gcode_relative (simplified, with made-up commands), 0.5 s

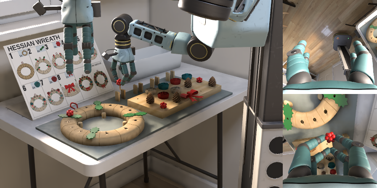R 330 -410 125, 0 -1 -100, 58 -82 1, 18, tips 18 -16 130, 19 18 131, -19 5 127, -19 -4 127. L 428 306 442, 0 0 -100, 0 -100 0, 112, tips 19 66 131, 19 -66 131, -19 -66 131, -19 66 131. Base. Camera 342 1297 754, -4 -93 -37, -100 5 -1

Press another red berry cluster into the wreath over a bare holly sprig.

T1 G91 G1 X61.0 Y29.4 Z-4.9 A-0.6 B-0.2 C0.0 S3.4
T1 M100 (thumb) -0.1 -1.1 0.1
T1 M100 (middle) 0.0 1.0 1.0
